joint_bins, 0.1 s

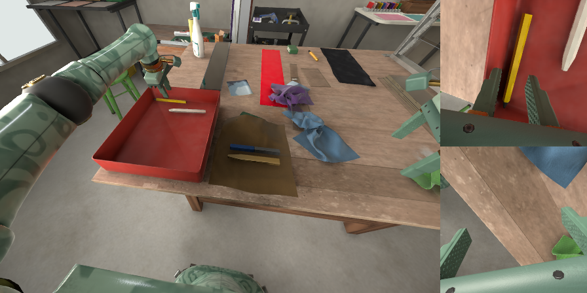R joints 109 72 -77 113 146 -132 20, 467 -371 159, -1 0 -100, 94 -34 -1, 110. L joints 99 25 -71 38 98 -95 -50, 759 317 69, 28 0 -96, -96 1 -28, 30. Torso joints 184. Base. Head 8 52. Camera 214 10 428, 61 9 -79, 14 -99 0

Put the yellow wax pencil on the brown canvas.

133 128 129 129 134 123 132 255 131 131 127 134 131 124 133 70 123 128 128 128 128 128
